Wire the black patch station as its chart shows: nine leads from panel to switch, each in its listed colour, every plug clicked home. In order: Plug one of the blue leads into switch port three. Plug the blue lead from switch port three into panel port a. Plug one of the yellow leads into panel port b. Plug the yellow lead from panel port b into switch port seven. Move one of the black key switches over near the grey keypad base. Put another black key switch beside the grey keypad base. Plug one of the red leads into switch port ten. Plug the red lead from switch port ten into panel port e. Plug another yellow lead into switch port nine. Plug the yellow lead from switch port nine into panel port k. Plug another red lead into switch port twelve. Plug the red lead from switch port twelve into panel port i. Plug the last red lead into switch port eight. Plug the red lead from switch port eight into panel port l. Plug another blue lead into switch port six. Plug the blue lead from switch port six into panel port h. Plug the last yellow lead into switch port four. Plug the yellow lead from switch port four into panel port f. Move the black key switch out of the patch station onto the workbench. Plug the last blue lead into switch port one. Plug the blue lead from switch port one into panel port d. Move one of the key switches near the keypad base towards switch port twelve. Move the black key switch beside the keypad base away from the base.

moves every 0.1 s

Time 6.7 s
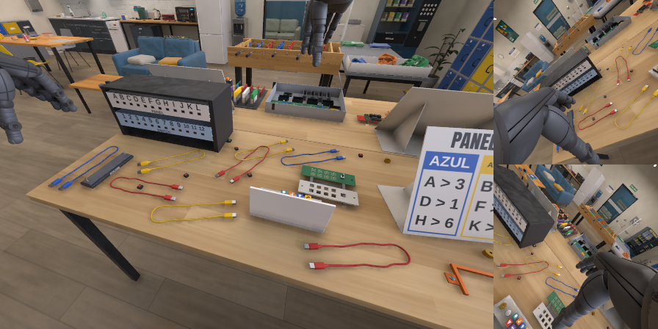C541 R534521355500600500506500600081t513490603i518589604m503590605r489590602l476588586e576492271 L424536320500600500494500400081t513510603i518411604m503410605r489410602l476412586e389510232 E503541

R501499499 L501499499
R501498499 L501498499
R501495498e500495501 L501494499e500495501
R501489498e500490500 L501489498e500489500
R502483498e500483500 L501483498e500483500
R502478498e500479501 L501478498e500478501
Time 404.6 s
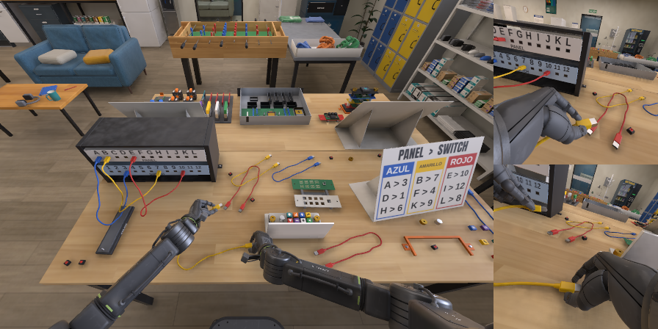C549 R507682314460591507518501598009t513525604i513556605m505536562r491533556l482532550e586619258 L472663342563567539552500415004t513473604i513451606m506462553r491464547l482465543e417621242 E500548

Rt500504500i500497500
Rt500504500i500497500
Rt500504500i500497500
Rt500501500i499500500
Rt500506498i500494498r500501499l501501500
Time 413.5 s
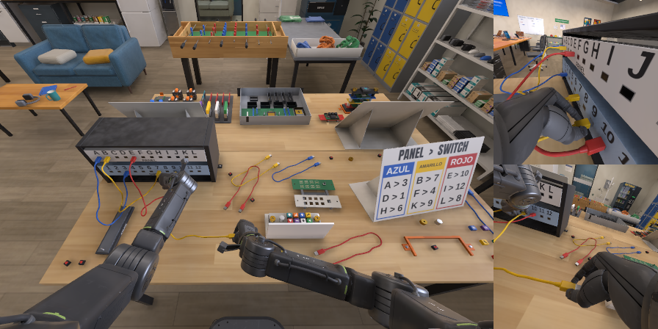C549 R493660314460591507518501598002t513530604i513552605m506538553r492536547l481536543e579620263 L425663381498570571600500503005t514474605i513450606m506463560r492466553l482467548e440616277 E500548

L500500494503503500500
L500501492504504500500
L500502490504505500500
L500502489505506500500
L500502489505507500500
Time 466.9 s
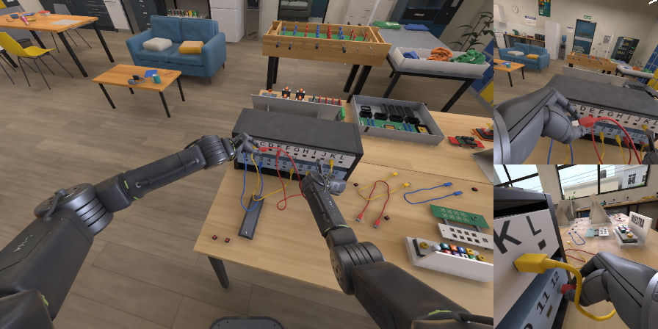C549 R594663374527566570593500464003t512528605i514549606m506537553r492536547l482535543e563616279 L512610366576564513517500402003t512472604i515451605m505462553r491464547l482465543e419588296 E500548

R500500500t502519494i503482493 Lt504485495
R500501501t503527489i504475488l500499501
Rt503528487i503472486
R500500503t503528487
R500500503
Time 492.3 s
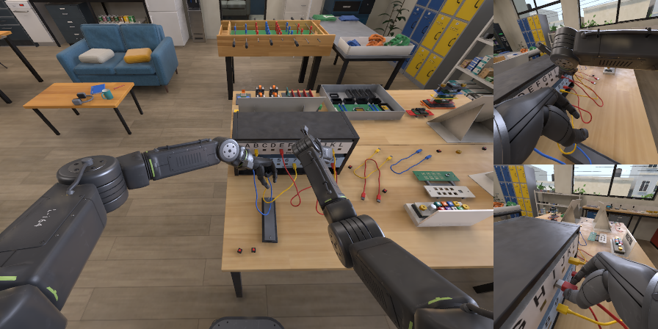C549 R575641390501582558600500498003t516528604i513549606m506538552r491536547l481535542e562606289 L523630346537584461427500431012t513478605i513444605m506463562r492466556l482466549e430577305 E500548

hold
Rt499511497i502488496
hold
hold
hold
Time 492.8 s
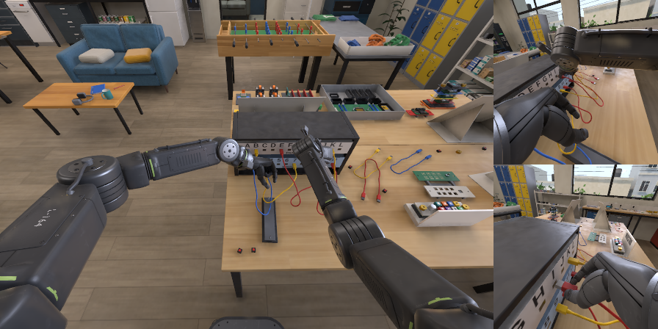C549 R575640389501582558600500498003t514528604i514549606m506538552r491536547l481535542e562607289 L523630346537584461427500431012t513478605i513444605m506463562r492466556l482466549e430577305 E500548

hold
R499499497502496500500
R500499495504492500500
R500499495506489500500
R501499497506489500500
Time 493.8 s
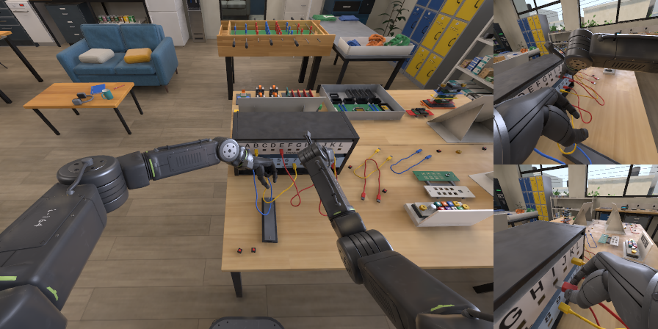C549 R574640389492577563599500512003t514528604i514549606m506538552r491536547l481535542e567611283 L523630346537584460427500431012t513478605i513444605m506463562r492466556l482466549e430577305 E500548

R500499499496504500500
R500498499493506499500
R499498499492507499500
R499498499492506499500t500512496
R499498499494505500500
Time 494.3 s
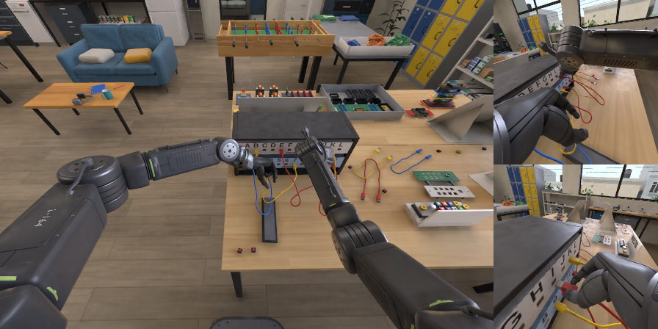C549 R574640389498583556600500504003t514528604i514549606m506538552r491536547l481535542e564608287 L523630346537584461427500431012t513478605i513444605m506463562r492466556l482466549e430577305 E500548

R500498498496503500500
hold
hold
hold
hold
R499500501500504500500
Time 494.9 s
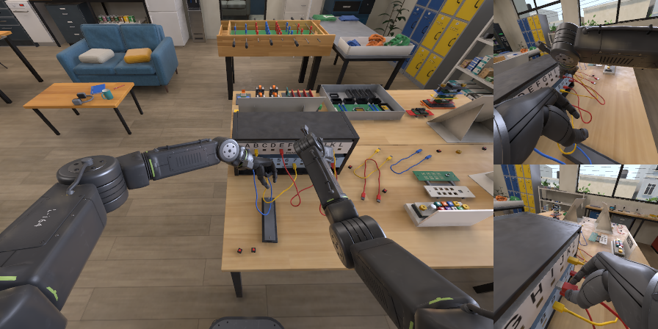C549 R575640388499585553600500502003t513528604i514549606m506538552r491536547l481535542e563607289 L523630346537584461427500431012t513478605i513444605m506463562r492466556l482466549e430577305 E500548

R498500502500507500500
R498500503
R499499502
R500499502500501500500
R500498502
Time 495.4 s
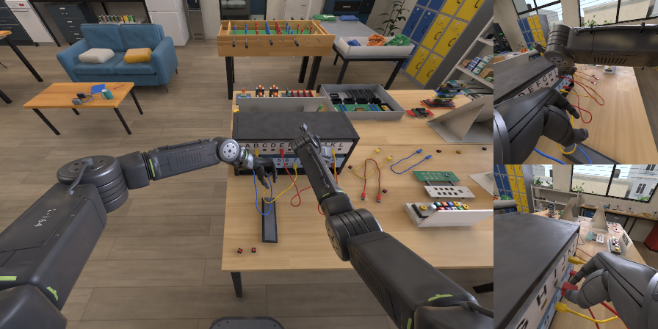C549 R574641390502585553600500495003t513528604i514549606m506538552r491536547l481535542e561604292 L523630346537584460427500431012t513478605i513444605m506463562r492466556l482466549e430577305 E500548

R500498502
R499499502
R499499502
R499499503
hold
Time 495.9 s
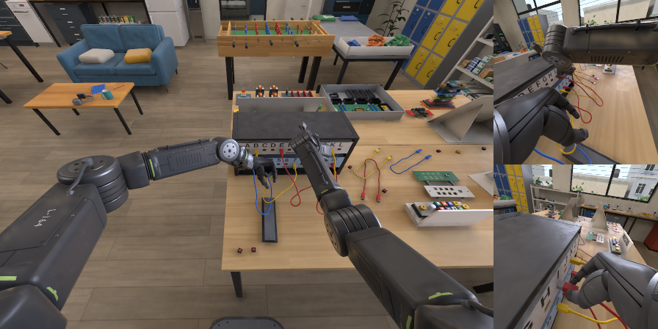C549 R574641392503585553600500495003t512528604i514550606m506538552r491536547l481535542e560602294 L523630346537584461427500431012t513478605i513444605m506463562r492466556l482466549e430577305 E500548

hold
hold
hold
hold
Rt503514495i502485494m500500501l501500501
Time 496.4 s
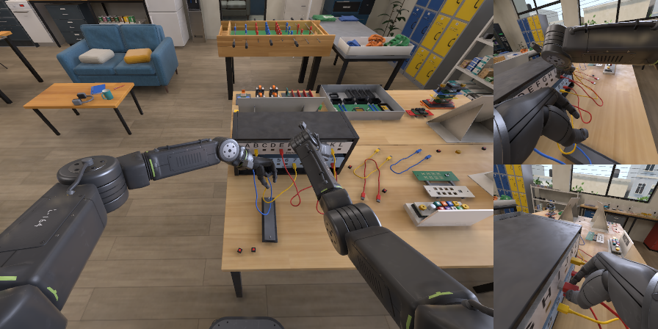C549 R574640392503585553600500495003t512528604i513550606m506538552r491536547l481535542e559602294 L523630346537584461427500431012t513478605i513444605m506463562r492466556l482466549e430577305 E500548

R499500501t504521491i504477489
R499500502t505523490i505475488
R499500503
R499499503
R499499504
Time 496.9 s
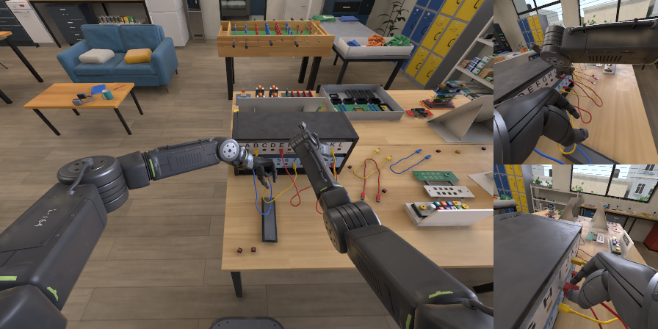C549 R574641393503585553600500495002t512529604i513549606m506538553r491536547l482535543e559601295 L523630347537584461427500431012t513478605i513444605m506463562r492466556l482466549e430577306 E500548

R499500504
hold
hold
R499500502
hold
hold
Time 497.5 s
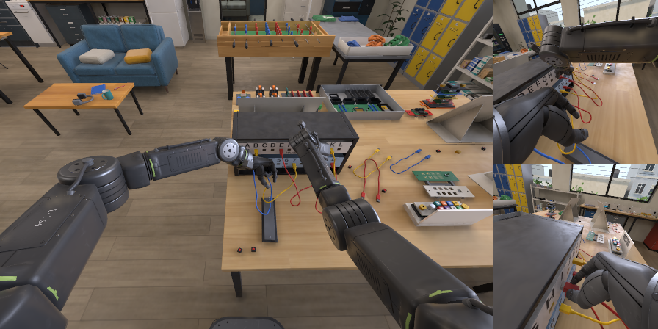C549 R574640394503585553600500495002t511529604i513550606m506538553r491536547l482535543e559600296 L523630347537584461427500431012t513478605i513444605m506463562r492466556l482466549e430577306 E500548

Rt505519492i504478490
R499500501t505514495i503484493m500500499l500500499
Rt505510497i502487495
R499500500t504507498i501490497
Rt504504499i501492498m500500501l500500501
Rt504503499i501493498m500500502r500500501
Rt503502500i501494499m500499503r500499502l501499502
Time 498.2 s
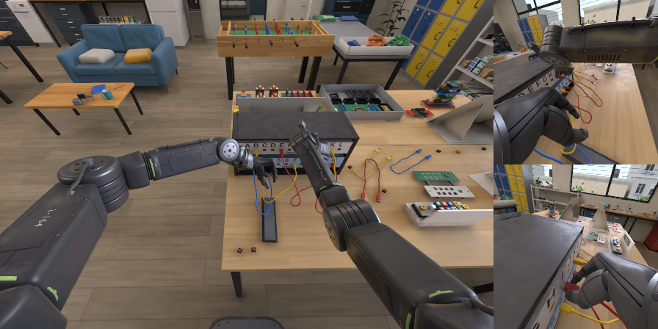C549 R574641393503585553600500495004t513528604i513551606m506538554r491536548l481535543e559600296 L523630346537584461427500431012t513478605i513444605m506463562r492466556l482466549e430577305 E500548

R500499499t502501500m500499503r500499503l501499502
R500499498t501501500i501495499m500499503r500499503l501499503
Rt500501500m500500503
Rr500499502l500500502
Ri500496499m500500502
R499499498i500497499r500499502l500500501
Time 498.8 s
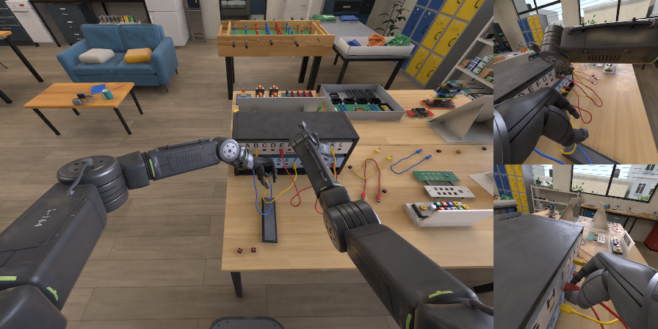C549 R574641393503585553600500495004t513527605i513551606m506537559r492534553l482534547e559600295 L523630346537584461427500431012t513478605i513444605m506463562r492466556l482466549e430577305 E500548

Rm499500502l501499501
R500499497
R500499497501499500500
R500500495503499500500l500500501
R500500494504498500500t499501500
R500501491506497500500
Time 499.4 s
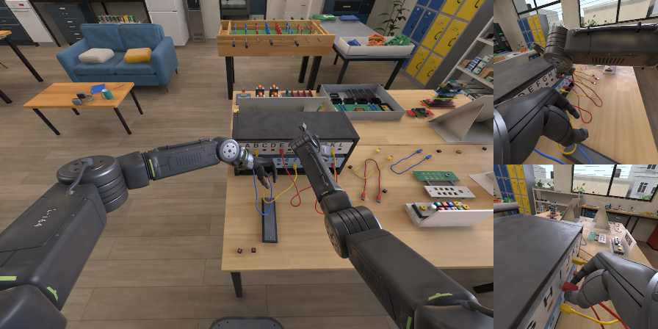C549 R574641392502583556600500497005t514526605i513550606m505537560r492534553l482533548e560603292 L523630346537584460427500431012t513478605i513444605m506463562r492466556l482466549e430577305 E500548

R500501490508495500500
R500502488511494500500e515520478
R501502488512493500500
R500502487512493500500
R500502488511493500500
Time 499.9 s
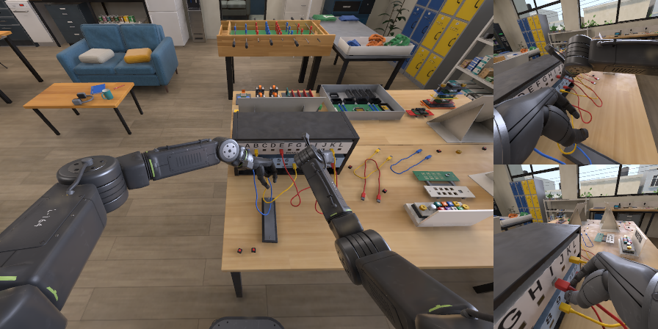C549 R574642388496573568600500506003t513527605i513549606m505537560r492534553l482533549e566612283 L523630346537584461427500431012t513478605i513444605m506463562r492466556l482466549e430577305 E500548

R500501491508495500500
Rt500502499i500498499m500500501r500500501
Ri500498500
Rt500505500i501496500m500500502r500500502l500500501
Rt500503500
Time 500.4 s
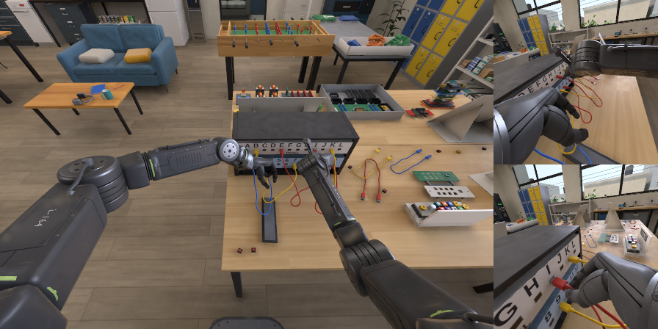C549 R574642387493570572600500510000t513530604i514546606m505537561r492534555l482533549e568615278 L523630346537584461427500431012t513478605i513444605m506463562r492466556l482466549e430577305 E500548

Rt500502501i500501500
Rt500501499i500497499
R500500499503498501500t501506498i501492498m500500499r500500499
R500501499510494502500t501510496i502488496m500500497r500500497l501500498
R501501499513492502500t501512496i502486495
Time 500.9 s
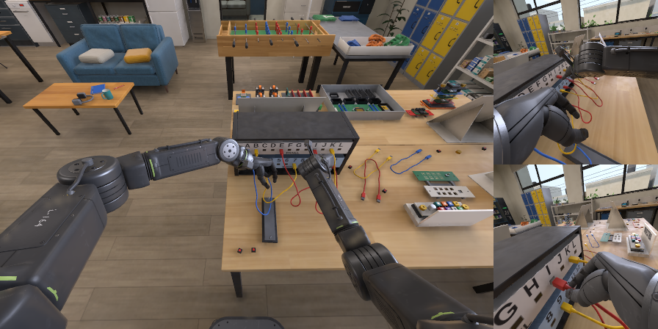C549 R574642387490565575599500513000t513530604i514545606m505537560r492534554l482533549e570616277 L523630346537584461427500431012t513478605i513444605m506463562r492466556l482466549e430577305 E500548

R500501502512493502500m500500497
R500500505508495501500m500500497r500500498l501500498
R499500508t501513496r500500498
R498499510m501500497r500500498l500500498
R497499512r500500498l500500498
